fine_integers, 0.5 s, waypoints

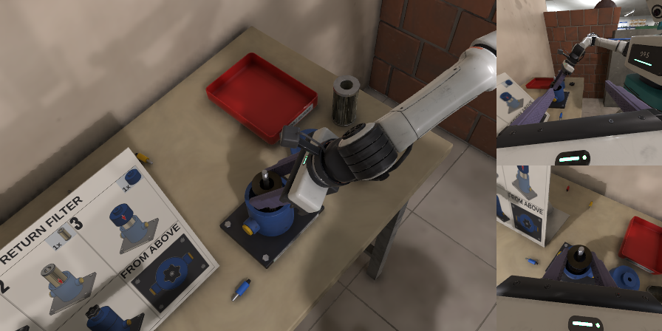R 583 -131 972, 63 13 -77, 20 -98 0, 53. L 445 182 1128, -7 -98 -20, -99 5 11, 128. Camera 305 171 1695, 38 -38 -84, -81 -57 -12
58281,-13128,97153,-28745,-2975,-10413,5291,44486,18164,112807,13564,-13053,9798,12800

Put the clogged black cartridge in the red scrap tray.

58326,-13184,101271,-28837,-2726,-10415,4301,44482,18162,112811,13562,-13052,9795,12800
